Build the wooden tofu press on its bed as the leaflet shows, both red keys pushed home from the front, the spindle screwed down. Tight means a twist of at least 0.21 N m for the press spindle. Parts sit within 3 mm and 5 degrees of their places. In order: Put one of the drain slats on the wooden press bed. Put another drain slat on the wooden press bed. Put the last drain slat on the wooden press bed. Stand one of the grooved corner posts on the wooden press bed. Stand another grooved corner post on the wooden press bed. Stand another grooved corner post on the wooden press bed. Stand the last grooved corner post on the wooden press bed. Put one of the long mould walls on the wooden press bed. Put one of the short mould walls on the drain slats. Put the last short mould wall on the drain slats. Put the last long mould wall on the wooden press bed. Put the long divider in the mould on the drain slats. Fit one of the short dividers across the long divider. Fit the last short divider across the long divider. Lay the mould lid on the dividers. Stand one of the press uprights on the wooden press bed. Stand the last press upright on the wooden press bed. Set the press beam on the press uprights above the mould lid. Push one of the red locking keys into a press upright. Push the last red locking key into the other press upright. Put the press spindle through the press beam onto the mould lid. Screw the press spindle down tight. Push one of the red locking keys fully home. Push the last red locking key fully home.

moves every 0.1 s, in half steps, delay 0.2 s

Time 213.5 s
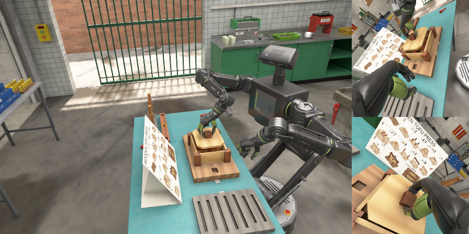C529 R533681521500600501401500487035t515522624i523572625m506572625r490542557l478541551e534623598 L573670460501600500579499439019t515470625i524436626m506436625r490459566l478461559e658646427

hold
hold
hold
hold
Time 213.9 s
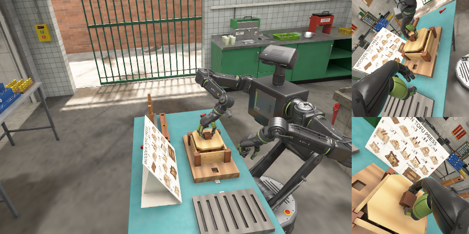C529 R533682521499600501401500487035t515522624i523572625m506572625r490542557l478541551e534623597 L573670460501600500579499439019t515470625i524436626m506436625r490459566l478461559e658646427

R502496504
R500496506
hold
hold
hold
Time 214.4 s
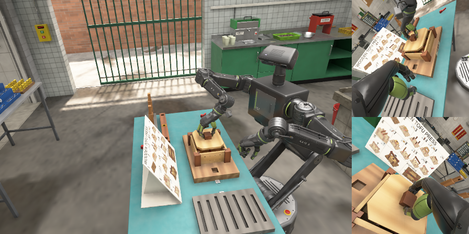C529 R533682522499600501401500487035t515522624i523572625m506572625r490542557l478541551e534623598 L573670460501600500579499439019t515470625i524436626m506436625r490459566l478461559e658646427

R503496503500502500500
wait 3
R500498503
R503510503497498500500
R506520502496498499500
